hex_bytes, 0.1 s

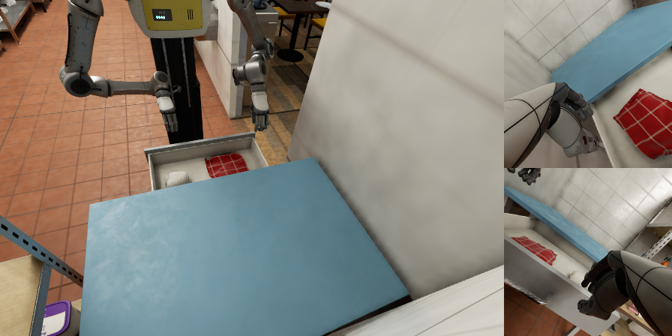R -310 787 923, 13 93 -34, 33 -37 -87, 23, tips 15 31 134, 25 70 136, 7 71 136, -11 71 131. L 86 692 878, 0 100 -1, -33 1 94, 40, tips 14 -23 134, 25 -79 136, 7 -79 135, -12 -79 131. Base. Camera 1642, 7 75 66, 100 -10 0

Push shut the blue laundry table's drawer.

7FB7C49107667F47F8D067FD8317F47FF7DB7F37FD7DF7F38008008008008008008008008009DA800800800800800800800800800800800800800800800
